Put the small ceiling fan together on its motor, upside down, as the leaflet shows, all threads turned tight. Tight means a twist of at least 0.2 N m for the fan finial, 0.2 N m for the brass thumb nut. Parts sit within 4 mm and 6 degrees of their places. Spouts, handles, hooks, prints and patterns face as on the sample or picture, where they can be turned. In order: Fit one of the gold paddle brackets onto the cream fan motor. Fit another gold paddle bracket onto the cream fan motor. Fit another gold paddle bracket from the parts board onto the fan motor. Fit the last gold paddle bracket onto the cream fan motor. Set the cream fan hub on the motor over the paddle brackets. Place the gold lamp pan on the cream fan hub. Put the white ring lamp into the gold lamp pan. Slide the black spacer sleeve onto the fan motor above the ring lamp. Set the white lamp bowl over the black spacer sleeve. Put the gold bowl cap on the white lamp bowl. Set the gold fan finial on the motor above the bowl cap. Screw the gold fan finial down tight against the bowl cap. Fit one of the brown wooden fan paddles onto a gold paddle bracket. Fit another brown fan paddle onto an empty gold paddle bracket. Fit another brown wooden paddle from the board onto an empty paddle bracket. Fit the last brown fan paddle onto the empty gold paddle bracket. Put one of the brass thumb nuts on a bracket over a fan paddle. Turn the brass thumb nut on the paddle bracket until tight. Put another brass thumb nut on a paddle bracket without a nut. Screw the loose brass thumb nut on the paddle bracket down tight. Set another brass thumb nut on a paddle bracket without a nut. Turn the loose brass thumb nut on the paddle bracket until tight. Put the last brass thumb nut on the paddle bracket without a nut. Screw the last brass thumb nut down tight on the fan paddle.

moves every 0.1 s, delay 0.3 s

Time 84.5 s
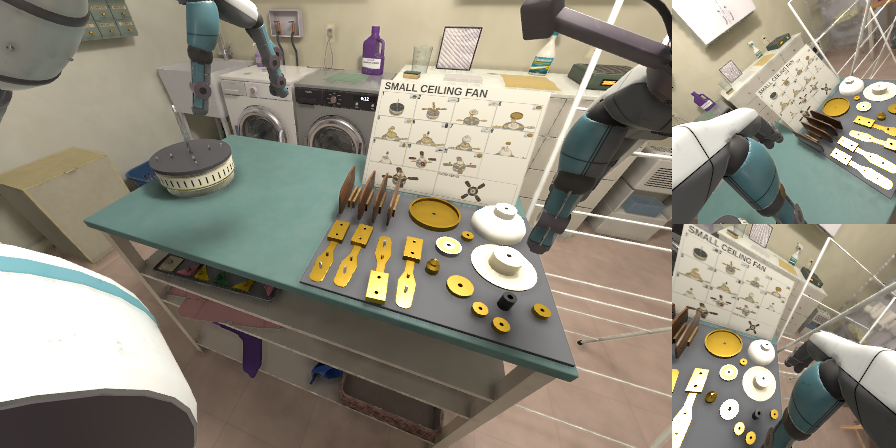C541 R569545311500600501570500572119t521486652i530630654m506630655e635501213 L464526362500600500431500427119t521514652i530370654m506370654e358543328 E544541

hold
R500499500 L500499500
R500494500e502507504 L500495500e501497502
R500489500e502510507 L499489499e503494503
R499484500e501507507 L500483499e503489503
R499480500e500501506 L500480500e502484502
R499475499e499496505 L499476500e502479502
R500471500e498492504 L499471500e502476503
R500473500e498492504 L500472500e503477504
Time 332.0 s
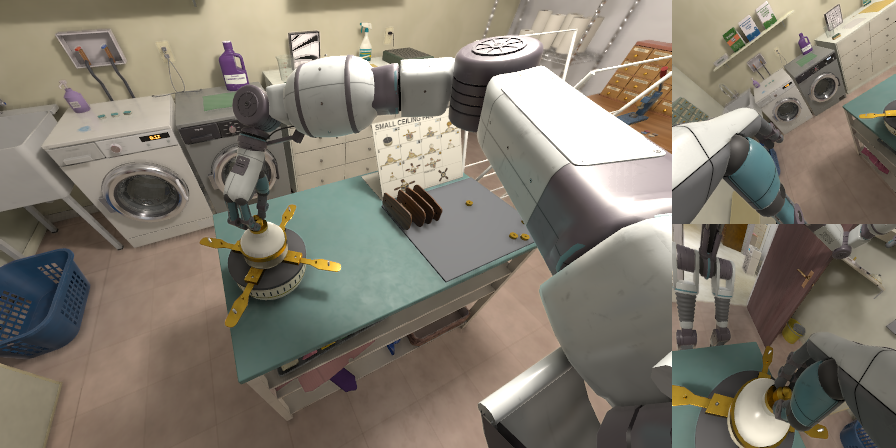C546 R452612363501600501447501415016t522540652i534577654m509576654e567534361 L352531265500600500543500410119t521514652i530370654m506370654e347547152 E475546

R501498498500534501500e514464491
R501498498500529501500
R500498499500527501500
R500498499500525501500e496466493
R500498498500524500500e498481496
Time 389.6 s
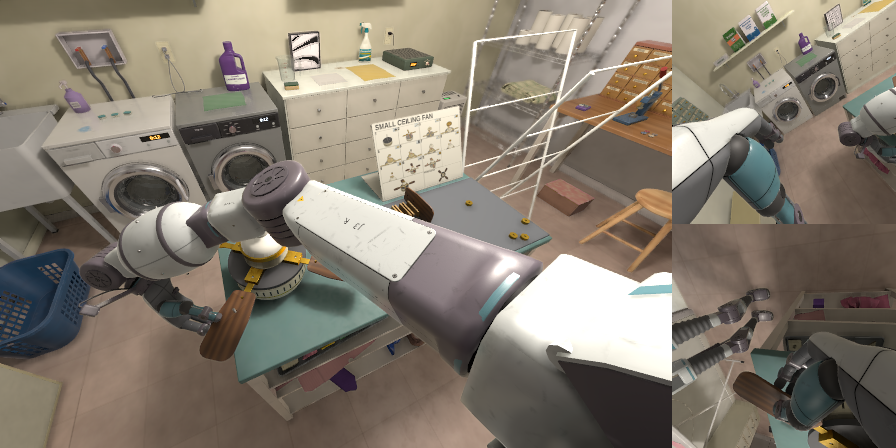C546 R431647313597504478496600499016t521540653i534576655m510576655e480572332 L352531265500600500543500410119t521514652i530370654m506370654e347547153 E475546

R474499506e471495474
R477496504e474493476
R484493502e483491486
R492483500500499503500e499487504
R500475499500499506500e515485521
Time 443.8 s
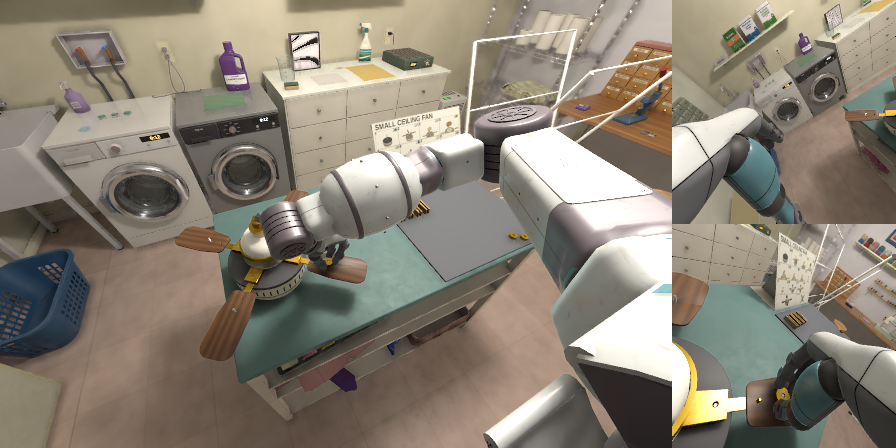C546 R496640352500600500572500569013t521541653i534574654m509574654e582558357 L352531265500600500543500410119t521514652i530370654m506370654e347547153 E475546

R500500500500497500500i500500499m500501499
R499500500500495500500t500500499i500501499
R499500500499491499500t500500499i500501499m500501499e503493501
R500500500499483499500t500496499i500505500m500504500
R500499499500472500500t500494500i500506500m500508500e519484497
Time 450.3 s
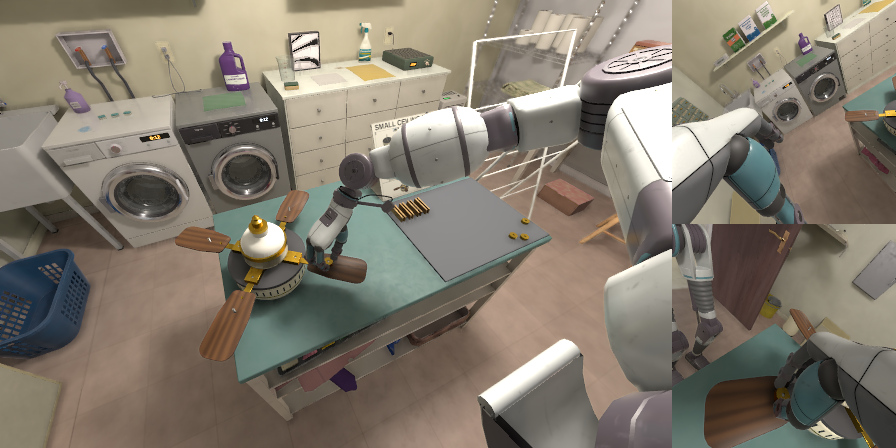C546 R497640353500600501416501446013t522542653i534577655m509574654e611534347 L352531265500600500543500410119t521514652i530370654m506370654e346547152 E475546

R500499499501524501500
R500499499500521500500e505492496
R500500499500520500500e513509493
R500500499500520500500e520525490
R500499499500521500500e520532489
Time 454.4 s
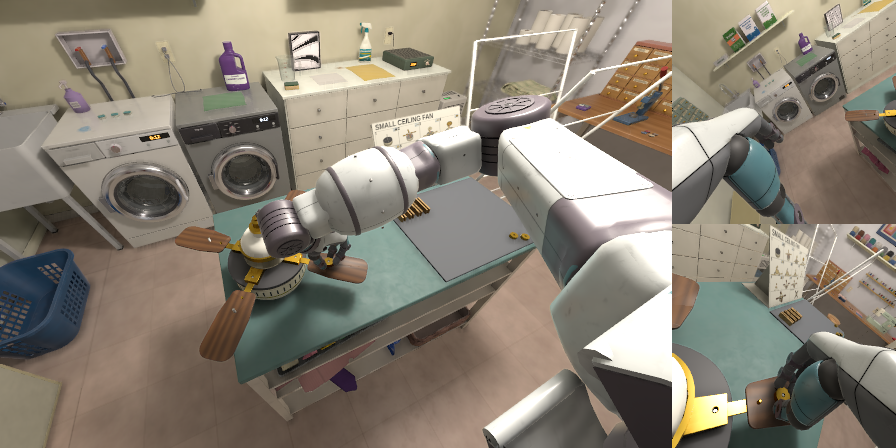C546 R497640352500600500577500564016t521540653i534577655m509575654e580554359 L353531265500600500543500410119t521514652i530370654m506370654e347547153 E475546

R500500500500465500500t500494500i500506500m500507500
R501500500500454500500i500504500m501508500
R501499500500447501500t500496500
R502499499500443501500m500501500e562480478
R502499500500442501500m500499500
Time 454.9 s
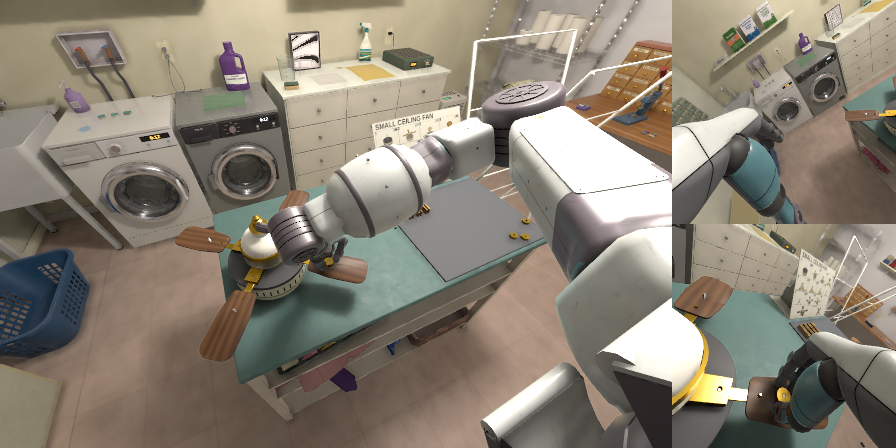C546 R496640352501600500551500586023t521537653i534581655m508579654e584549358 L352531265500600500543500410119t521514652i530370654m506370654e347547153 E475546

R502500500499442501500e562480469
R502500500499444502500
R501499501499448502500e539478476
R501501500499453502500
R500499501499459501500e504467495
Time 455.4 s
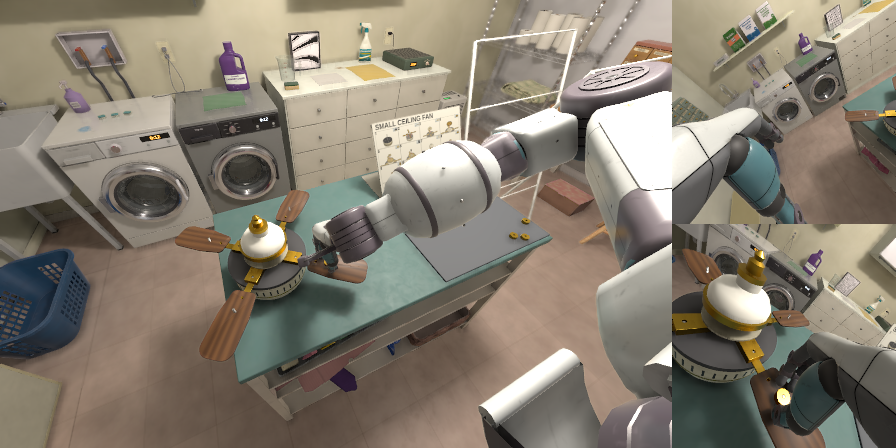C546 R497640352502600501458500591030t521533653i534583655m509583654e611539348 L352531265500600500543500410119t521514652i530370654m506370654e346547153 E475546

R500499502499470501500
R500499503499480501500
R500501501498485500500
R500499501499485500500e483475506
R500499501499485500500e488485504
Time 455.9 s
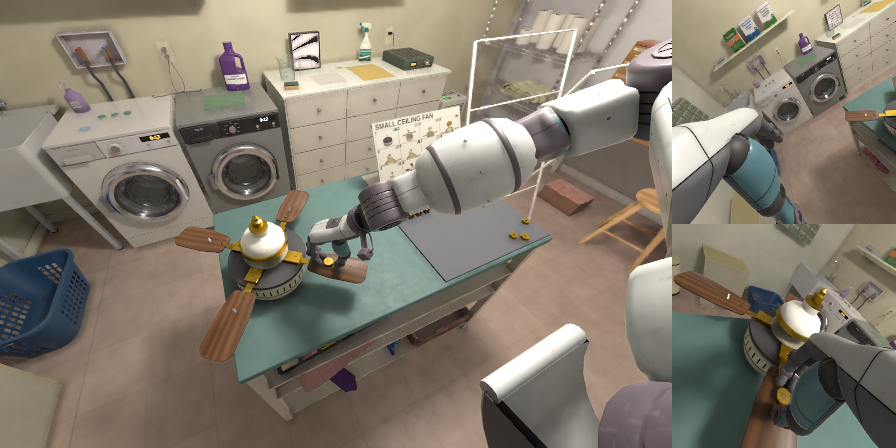C546 R497640352500600502407499536030t521533653i534583655m509583654e619526341 L352531265500600500543500410119t521514652i530370654m506370654e347547153 E475546

R500501500499485500500e493494503
R499498501500485500500e495497502
R500500500500484500500e497503502
R500500500500483500500
R500501500499482500500e510527499
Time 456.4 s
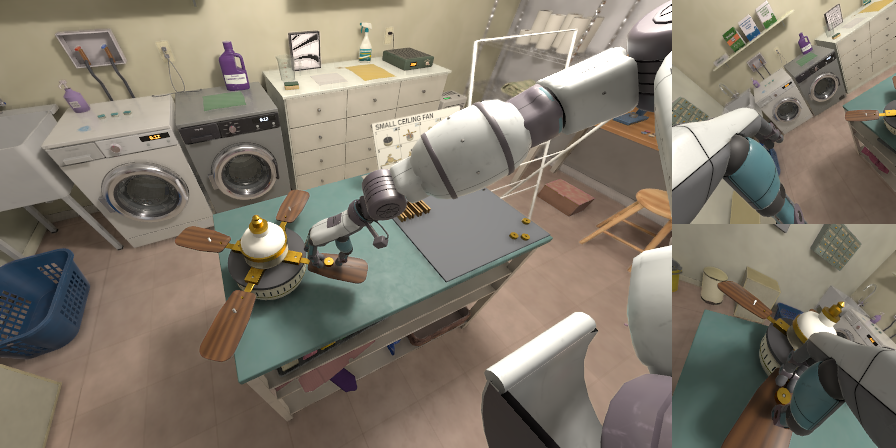C546 R497639352499600501400499509030t521533653i534583655m509583654e614517343 L353531265500600500543500410119t521514652i530370654m506370654e347547152 E475546

R500501500499482500500
R500500500500483500500
R500499501500483500500
R500501500500481500500
R500501500500471500500
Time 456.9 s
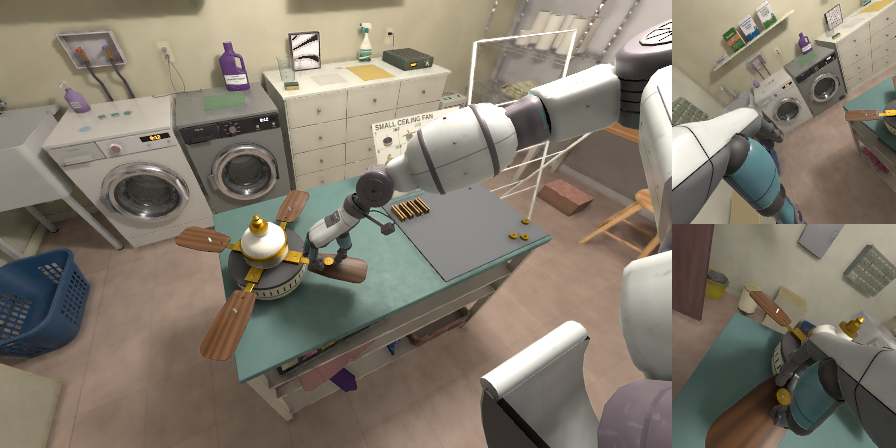C546 R497640352500600501402500480030t521533653i534583655m509583654e616526344 L352531265500600500543500410119t521514652i530370654m506370654e347547153 E475546

R499500501500461500500e476515515
R499500501499452500500
R498500501500446499500e452506524
R498500501500443499500e444501524
R498500500500442499500
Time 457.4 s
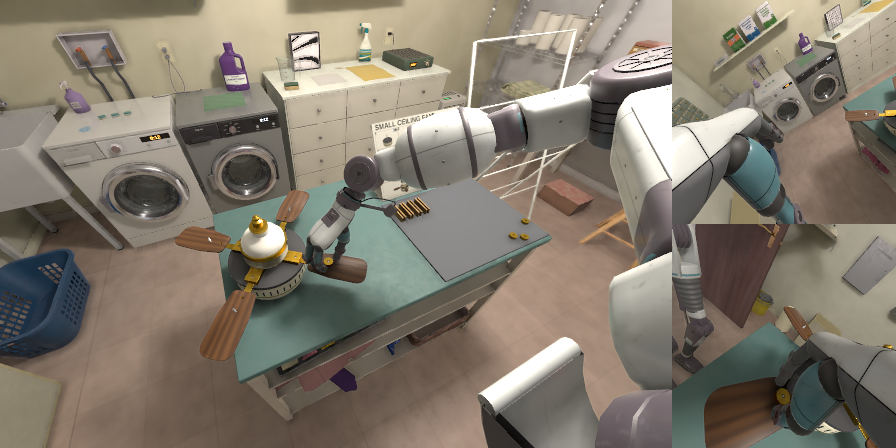C546 R497640352499600501420500439030t521533653i534583655m509583654e612534347 L352531265500600500543500410119t521514652i530370654m506370654e346547153 E475546

R499501500500441498500e440497519
R499501500501441498500e441493516
R499499501502445498500
R499500500502452498500e458491508
R500500500501463498500
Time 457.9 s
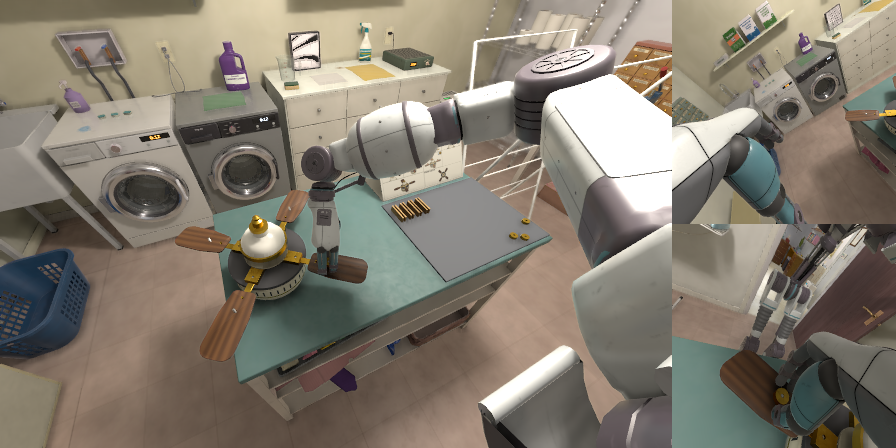C546 R497640352497600499506499400030t521533653i534583655m509583654e587536357 L352531265500600500543500410119t521514652i530370654m506370654e347547153 E475546

R500500501501475499500
R501501501501486499500
R501501500501494499500
R500500500
hold
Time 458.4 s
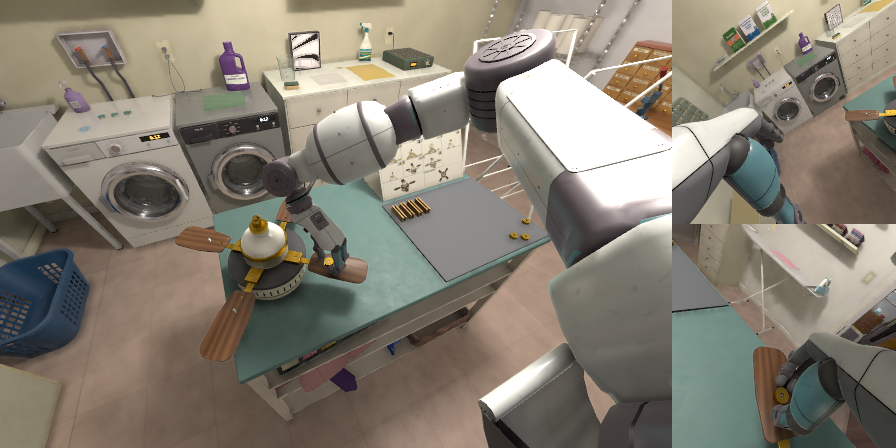C546 R497640352499600499572500431030t521533653i534583655m509583654e570533361 L353531265500600500543500410119t521514652i530370654m506370654e347547153 E475546

hold
Rt500501500i500497500m500498500
R501500500501501500500t500504500i500494500m500495500
R501500500501502500500i500494500e501497499
R500500500500504500500t500504500i500494500m500495500e501497499
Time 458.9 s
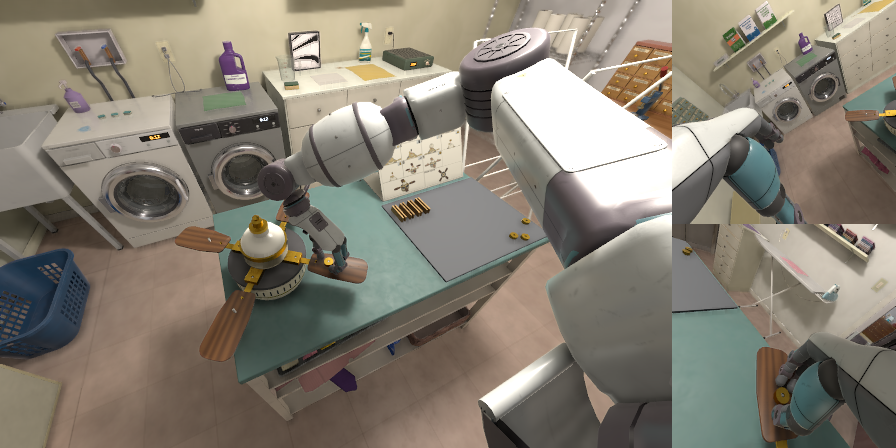C546 R496640352500600499576500435030t521533653i534583655m509583654e568533361 L353531265500600500543500410119t521514652i530370654m506370654e347547152 E475546

R500500500500507500500t500503500i500494500m500495500
R500501500500511500500t500503500i500498499m500495500
R500500501500520501500t500500501m500495500
R500500501500529501500t501504499i499495499m500498499e521505497
R501501501500539501500t502513496i498489497m499494496
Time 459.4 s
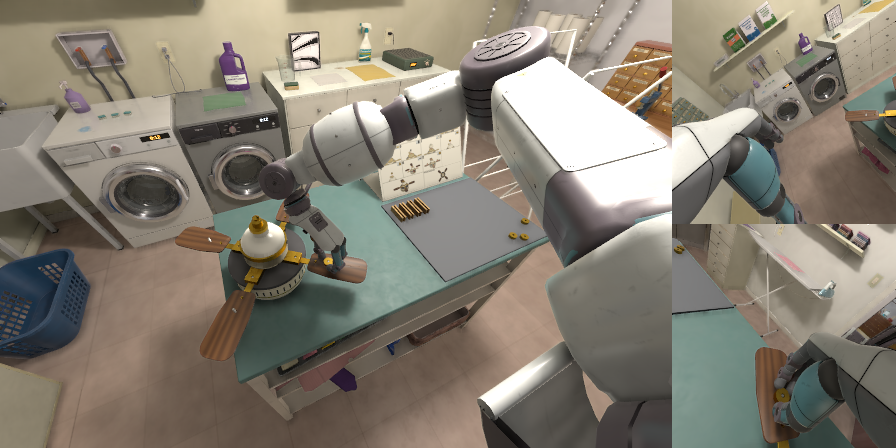C546 R496640353500600500572500431019t521537653i534576655m509577655e569533361 L352531265500600500543500410119t521514652i530370654m506370654e347547153 E475546

R500500501500546500500t503523492i497485496m499490495e537505493
R500500501499550501500t503524492i497485495m499489495e544505490
R501500501499551501500i497485495m500489495
R501500501500552502500e551502483
R501500501500552501500
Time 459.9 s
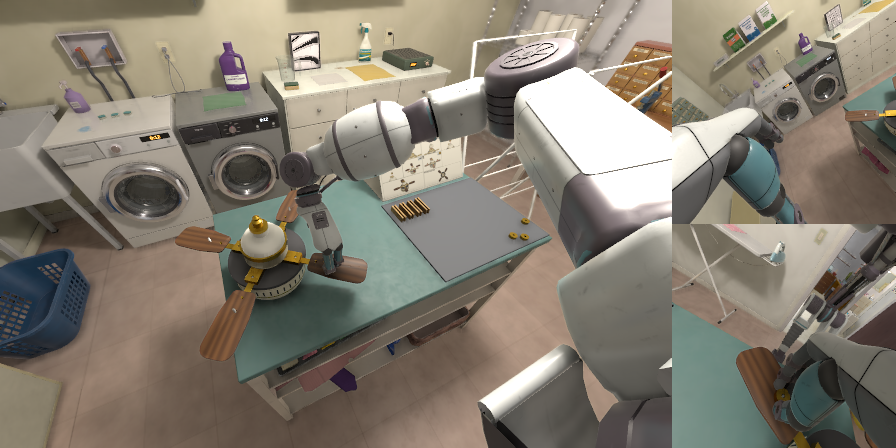C546 R497640352500600501526501403014t521540653i534574655m509574654e581535359 L352531265500600500543500410119t521514652i530370654m506370654e347547153 E475546

R501500501500552501500e550496478
R501500500500550502500
R501500500501544502500e544501477
R501500500501536502500
R501500500500526501500e524504486
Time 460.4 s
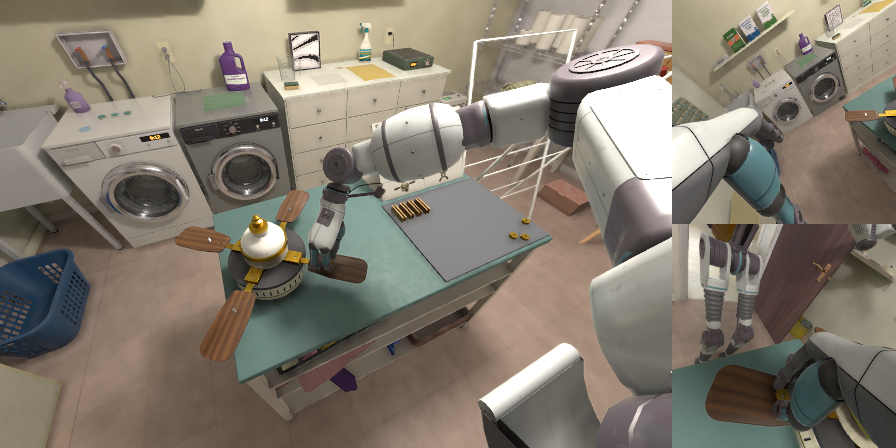C546 R497640352501600500440501420014t521540653i534574655m509574654e604536351 L352531265500600500543500410119t521514652i530370654m506370654e347547153 E475546

R500499500500516501500e516507490
R500500500500508501500
hold
hold
hold
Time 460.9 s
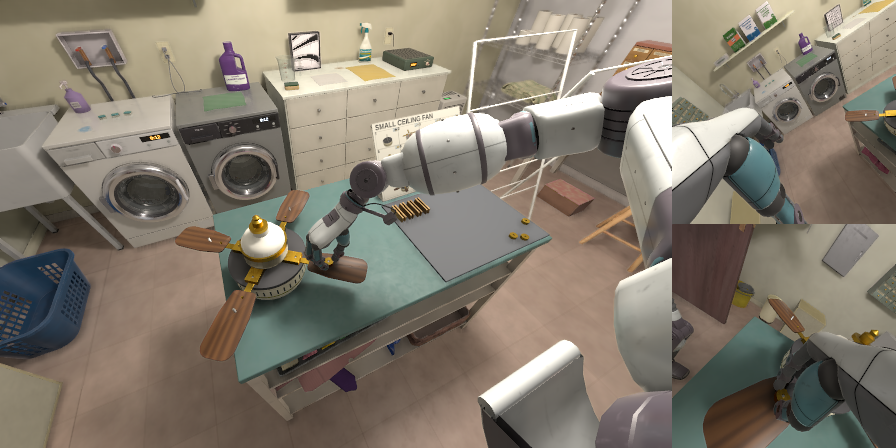C546 R497640352500600500407500464014t520540653i534573655m509574654e618537343 L352531265500600500543500410119t521514652i530370654m506370654e347547153 E475546

R500500501501502500500t506527490i497484494m499487495
R500500501500504500500t506530489i497483494m498486494
R500499500500508500500
R500500500500512500500t506530488i496483493e508501495
R500500500501516500500e511504493
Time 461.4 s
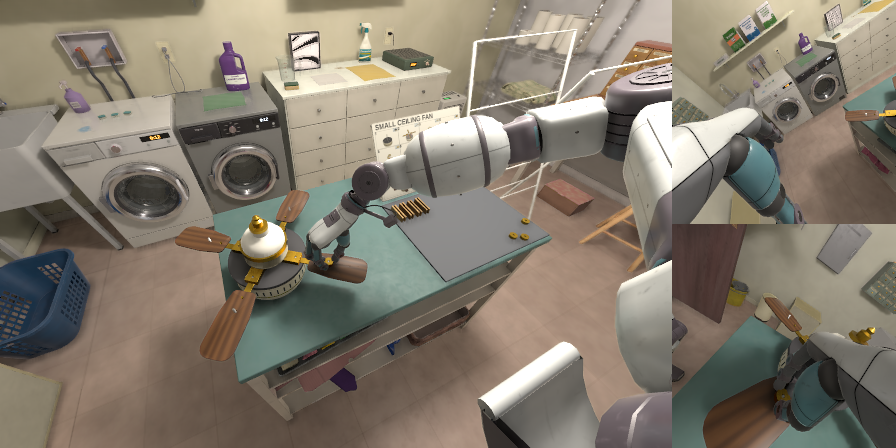C546 R497640352499600501405500467013t520540653i534573655m509574654e620537342 L352531265500600500543500410119t521514652i530370654m506370654e347547153 E475546

R500500500501518500500
R500500500500520500500
R499500501500520501500
R499500501500521501500
R500500501500521500500
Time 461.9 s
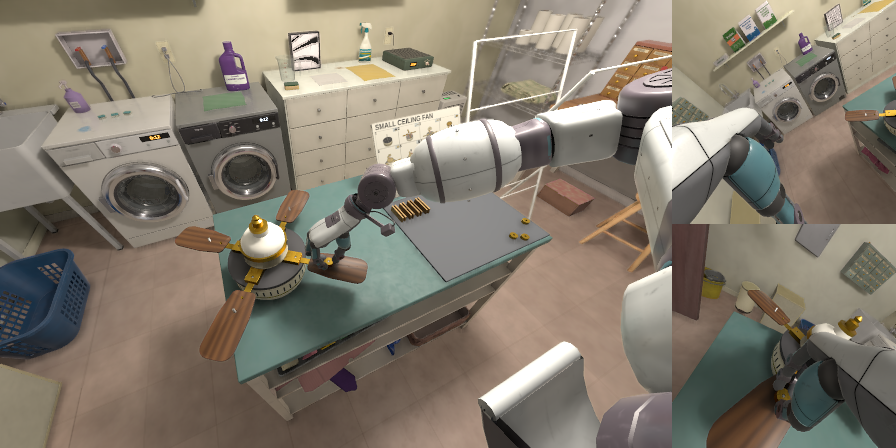C546 R497640352500600501401500489012t519541652i535573655m508574654e623537340 L352531265500600500543500410119t521514652i530370654m506370654e347547153 E475546

R500500501500521500500
R500500501501520500500t509530489
R500500501501521500500
R500500501501520500500
R500500501500516501500t511530489m500485493
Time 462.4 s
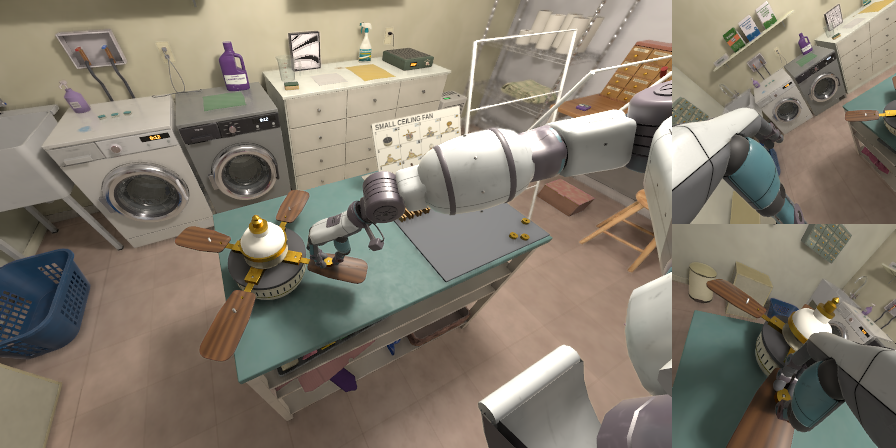C546 R497640352500600500403500523012t518540652i535572654m508574654e627540337 L352531265500600500543500410119t521514652i530370654m506370654e347547153 E475546

R500500502500511501500
R500500502500508500500
R500500501500507500500t513530489
R500500500500498500500
hold
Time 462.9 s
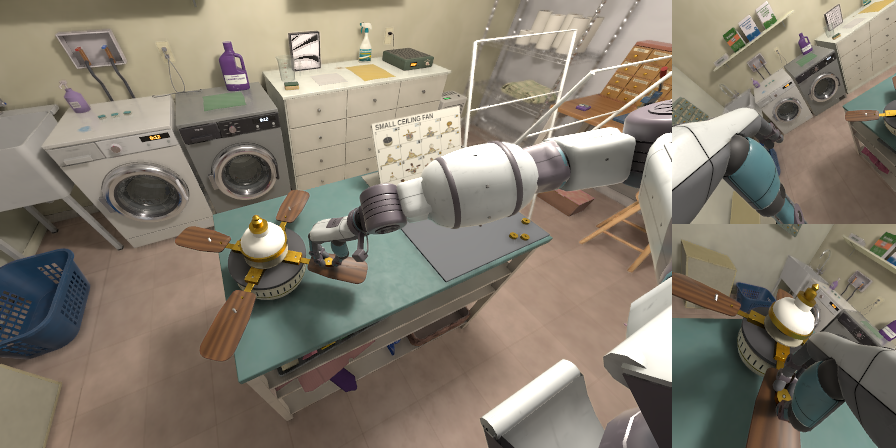C546 R497640352499600501413499550012t516540652i535571654m508575654e628546336 L352531265500600500543500410119t521514652i530370654m506370654e347547153 E475546

Rt514530488i496484494
hold
hold
R500500500500505500500
R500500500500510500500
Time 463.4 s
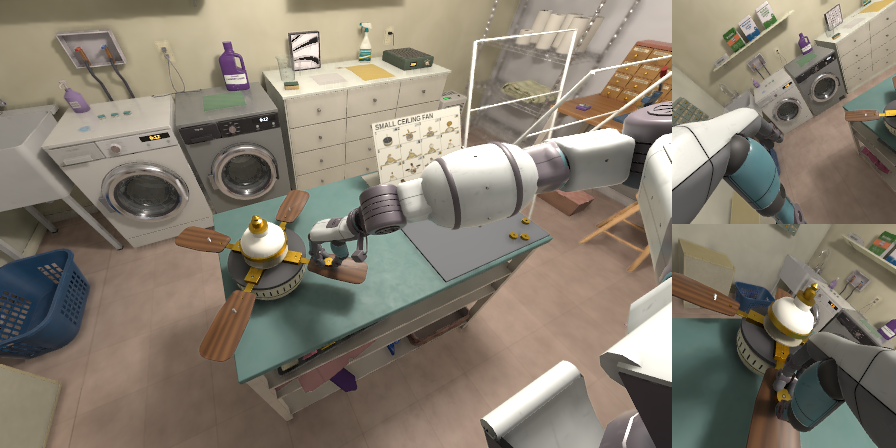C546 R497640352500600501413499549013t517540652i535572654m508575654e628546336 L352531265500600500543500410119t521514652i530370654m506370654e347547152 E475546

R499500500500513500500
R499500500500513500500
R500500500500512500500t515531488i495483493
R500500500500498500500
hold
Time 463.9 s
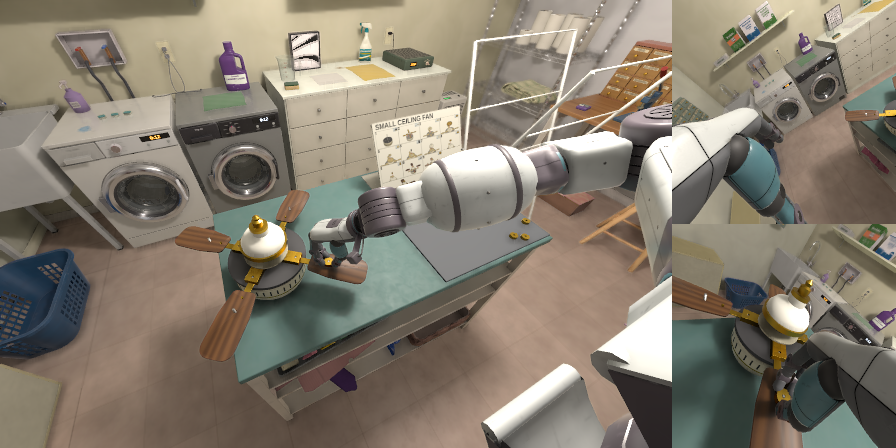C546 R497640352500600501418499558013t517540652i535571655m508575654e628548336 L352531265500600500543500410119t521514652i530370654m506370654e347547153 E475546

hold
hold
hold
Rt511522493i497488495m500489495
Rt503507499i499496499m500497499
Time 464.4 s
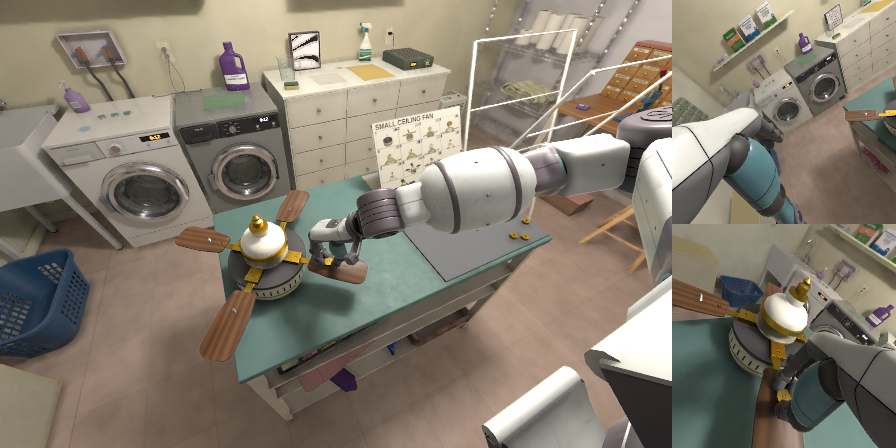C546 R497640352500600501419499559013t518540652i534572655m508575654e628549336 L352531265500600500543500410119t521514652i530370654m506370654e347547153 E475546

Rt500499500i500501500m500501500
hold
Rt501500500i500501500m500501500
Rt501500500
Rt501497500i499503500m500503500
Rt502493499i500509499m500507499
Rt504489500i500514499m500512499
Rt503493501i500512499m501508500
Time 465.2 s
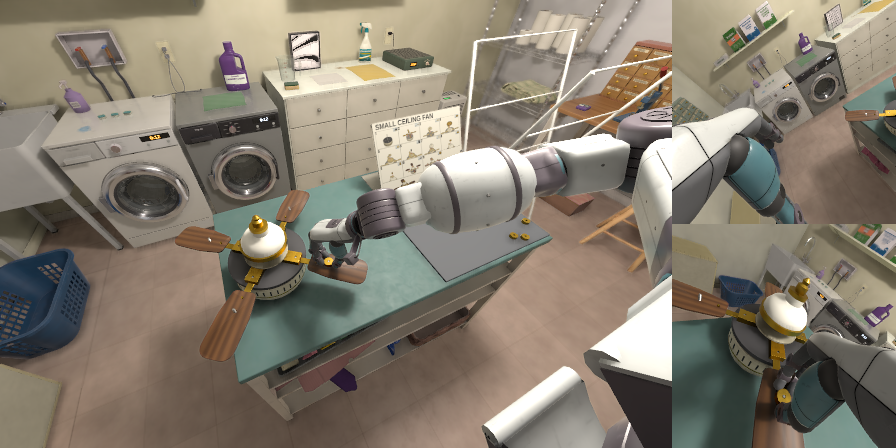C546 R497640352500600501420499560018t517538653i534575655m508577655e628549336 L352531265500600500543500410119t521514652i530370654m506370654e347547153 E475546

Rt502498501i500505500m501503500
hold
Ri500499501m500499500
hold
R500498500i500499500
